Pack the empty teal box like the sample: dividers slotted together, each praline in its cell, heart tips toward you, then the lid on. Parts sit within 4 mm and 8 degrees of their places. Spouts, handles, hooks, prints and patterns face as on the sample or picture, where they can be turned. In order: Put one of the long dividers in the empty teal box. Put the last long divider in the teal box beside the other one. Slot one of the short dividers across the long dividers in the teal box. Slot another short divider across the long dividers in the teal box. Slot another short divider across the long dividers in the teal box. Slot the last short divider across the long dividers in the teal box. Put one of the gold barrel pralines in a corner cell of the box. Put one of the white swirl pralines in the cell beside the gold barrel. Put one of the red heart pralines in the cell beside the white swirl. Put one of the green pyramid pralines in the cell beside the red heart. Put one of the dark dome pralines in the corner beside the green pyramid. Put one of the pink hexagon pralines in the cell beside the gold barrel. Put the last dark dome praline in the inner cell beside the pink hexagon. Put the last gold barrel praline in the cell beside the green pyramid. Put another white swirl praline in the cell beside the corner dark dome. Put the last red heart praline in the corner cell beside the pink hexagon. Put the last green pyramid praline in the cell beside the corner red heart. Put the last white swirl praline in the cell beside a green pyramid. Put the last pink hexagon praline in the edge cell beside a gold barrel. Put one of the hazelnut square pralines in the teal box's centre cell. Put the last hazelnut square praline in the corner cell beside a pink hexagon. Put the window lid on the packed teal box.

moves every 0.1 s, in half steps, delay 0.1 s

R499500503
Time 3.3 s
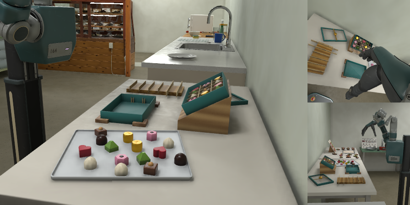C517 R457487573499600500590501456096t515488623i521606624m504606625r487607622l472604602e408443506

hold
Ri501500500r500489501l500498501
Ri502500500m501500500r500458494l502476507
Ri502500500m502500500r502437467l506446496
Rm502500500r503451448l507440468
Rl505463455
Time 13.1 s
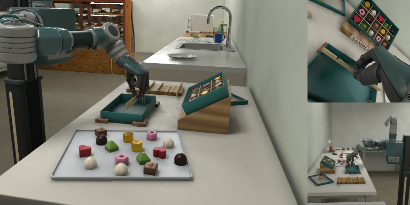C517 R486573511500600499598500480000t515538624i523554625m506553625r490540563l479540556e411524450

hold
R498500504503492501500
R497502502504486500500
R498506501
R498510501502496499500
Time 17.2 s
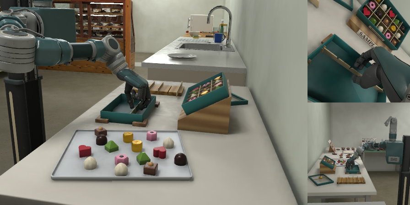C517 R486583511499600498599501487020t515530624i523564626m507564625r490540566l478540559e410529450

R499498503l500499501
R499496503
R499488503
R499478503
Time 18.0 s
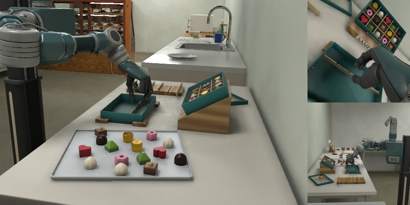C517 R487577513499600498599501487020t515529624i523564626m507564625r490540566l478539560e413526451

R554476594500502500500
R554482598502502499500
R553486597502504499500
R553490597
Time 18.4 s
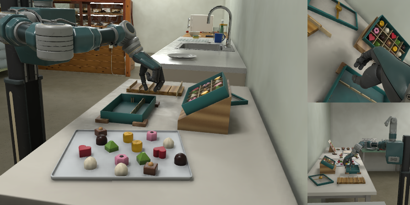C517 R499571533499600498599501485020t515529624i523564626m507564625r490540566l478539560e432524463

R554494598
R556496597502502499500
R556498597
R556500597502502499500
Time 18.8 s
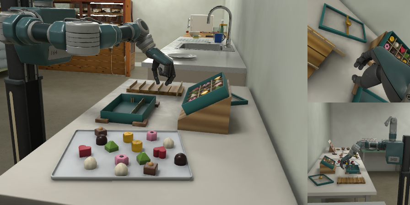C517 R511570553498600499599502483020t515529624i523564626m507564625r490540566l478539560e447523481

R554504598501502497500
R554506598501502497500
R551510593502502499500
R547514584502502499500
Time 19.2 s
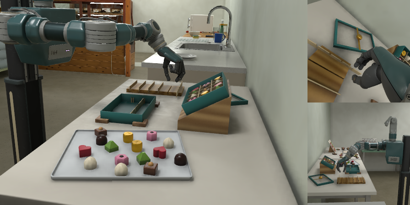C517 R521571571499600500598501482020t515529624i523564626m507564625r490540566l478539560e456522502

R538518566
R525522546501502497500
R514518525
R504510509
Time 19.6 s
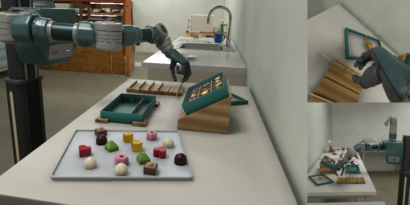C517 R529575586499600500598501481020t515529624i523564626m507564625r490540566l478539560e459524519

hold
hold
hold
hold
R499498498
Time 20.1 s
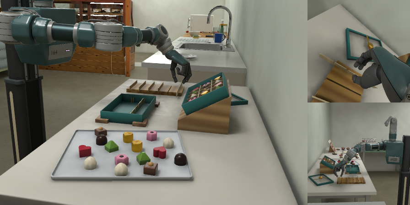C517 R530576586499600500598501481020t515529624i523564626m507564625r490540566l478539560e459524521

R498498497
hold
R496500498
hold
hold
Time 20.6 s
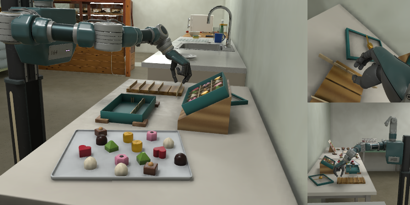C517 R530576586499600500598501481020t515529624i523564626m507564625r490540566l478539560e459524520

R498516501t500503500i500496500m500497500e498518501
R498532501t500505500i500494500m500495500
R497534502t500505500i500494500m500495500
R497520499t500505500i500493500m500494500
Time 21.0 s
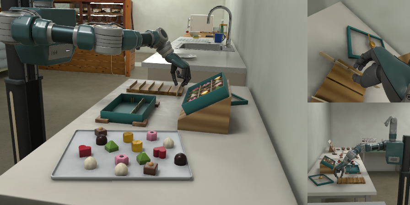C517 R530580586499600500598501481012t515533624i523559626m507561626r490540566l478539560e459527521

R497510499t500505500i500493500m500494500
Rt500505500i500494499m500494500
Rt500505500i500496499m500494500
Rt500501499i500497499m500499499
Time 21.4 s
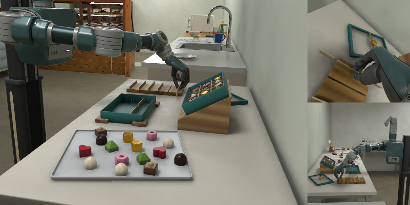C517 R530582586499600500598501481001t515537625i524553626m507555626r490540566l478539560e459529521

Rt500503499i499496499m500500499r500500499l501501499
Rr500500498l501501498
Rr500500497
Rl500500498
R497498499
R497496499
R497490499
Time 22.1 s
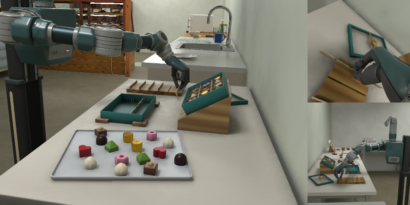C517 R530582586499600500598501481000t515538625i524552626m507554625r491540563l479540557e459528521

R497482499
R497476499
R496474498
R489470486
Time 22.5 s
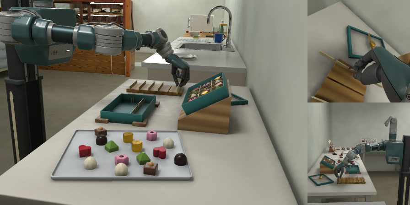C517 R530579586499600500598501481000t515538625i524552626m507554625r491540563l479539557e459527520

R477466472
R461464451t501503499i500499499m499498499r499501499
R447466432
R438472419e476492401
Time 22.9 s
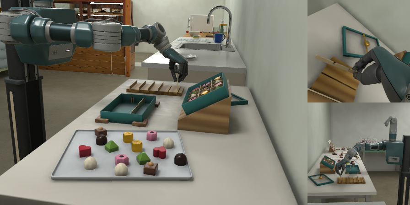C517 R526573581499600500598501481000t515538625i524551626m507554625r490540563l479539557e459523513

R433478415e469496401
R432484413499500503500e462496401
R432484413e457492404
R430492414
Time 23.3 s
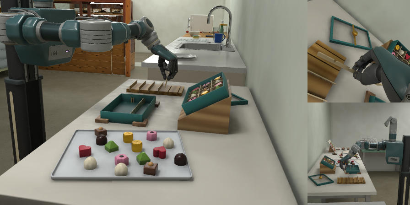C517 R513567563500600500598500481000t515538624i524552626m506554625r490541562l479539557e453521492

R432492413
R432494413
R430498414
R430500414
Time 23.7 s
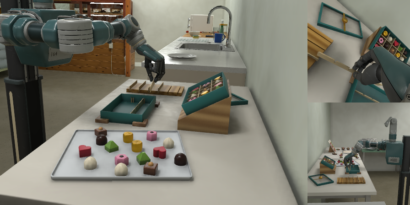C517 R499566545500600500598500481000t515538624i524552626m506554625r490541562l479539557e441520473

R433502415
R434506416
R435510418
R441516426
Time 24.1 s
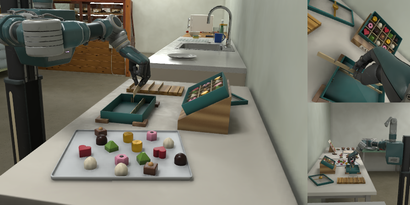C517 R485566526500600500598501481000t515538624i524552626m506554625r490541562l479539557e424521457

R451518439
R469522463
R485524484
R496518498
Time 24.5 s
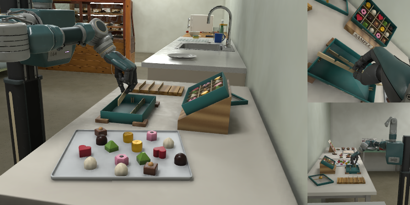C517 R475570513499600500598501481000t515538624i524552626m506554625r490541562l479539557e407523447

hold
hold
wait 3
R500500504
hold
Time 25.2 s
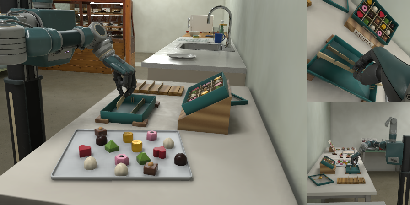C517 R474572513499600500598501481000t515538624i524552626m506554625r490541562l479539557e406524447

hold
hold
R499502503500510500500
R502506503499518498500
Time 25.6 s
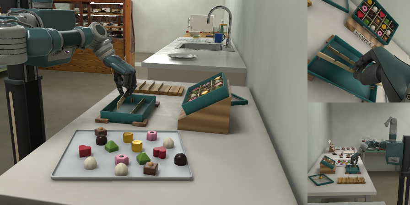C517 R475573513499600500598501481000t515538624i524552626m506554625r490541562l479539557e406524447

R502508503499514498500
R499510503502506499500
R497508499
R497508499498500501500
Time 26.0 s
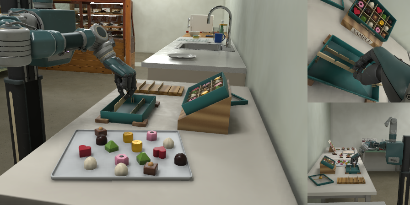C517 R475575513500600501596501472000t515538624i524552626m506554625r490541562l479539557e408526448

R498506501496500500500
R500508504494500502500
R500506504494500502500
R500506504496500500500
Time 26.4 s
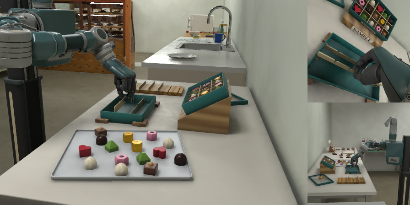C517 R475576513499600498596501472000t515538624i524552626m506554625r490541562l479539557e409526449

R499502506497500499500
hold
R499500503
hold
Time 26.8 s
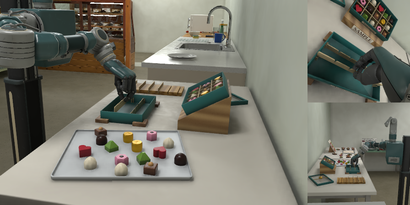C517 R475577513499600496596500472000t515538624i524552626m506554625r490541562l479539557e410526449

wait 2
R499506503
R498512504498500501500
R498516504
R499516503
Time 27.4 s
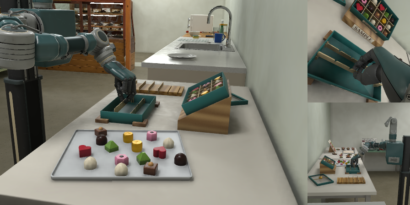C517 R475579513498600496596500472000t515538624i524552626m506554625r490541562l479539557e411527449

R499518503
R498518501
R499514503
R499510503
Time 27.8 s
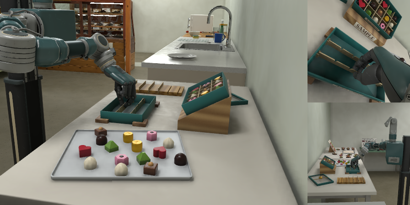C517 R475582513498600496596501472000t515538624i524552626m506554625r490541562l479539557e411529449

R499506503
hold
hold
Rt500501500m500499500
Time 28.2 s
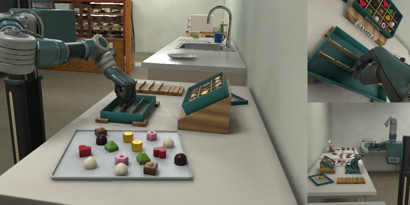C517 R475583513498600496596500472000t515538624i524552625m506554625r490541562l479539557e411530450

R499498503t499500500i499500500m500500501
Rt500499500i500501500m500501500
R499498503t500498500i500502500m500502500
R499496503t500498500i500503500m500503500
